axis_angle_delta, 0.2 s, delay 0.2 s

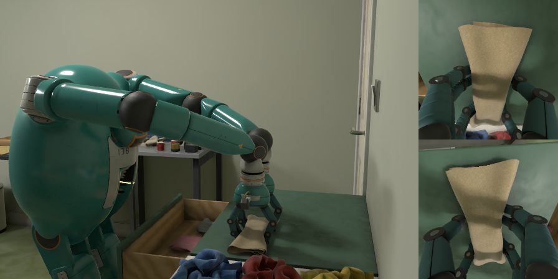R 558 -152 841, -3 7 -100, -100 0 3, 51, tips 0 -40 146, 12 29 147, -12 27 147. L 558 -59 839, 0 -7 -100, 100 0 0, 56, tips 0 44 146, 12 -29 147, -12 -30 147. Base. Camera 770 -1284 1299, -27 95 -17, 96 27 -1

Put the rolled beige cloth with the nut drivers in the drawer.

right position: 0.0 0.0 0.0; gripper: 2.1; thumb: 0.0 1.2 -0.1; index: 0.0 -1.6 0.0; middle: 0.0 -1.3 0.0
left position: 0.0 0.0 0.0; gripper: 3.4; thumb: 0.0 -1.4 -0.2; index: 0.0 0.8 -0.2; middle: 0.0 0.8 -0.2
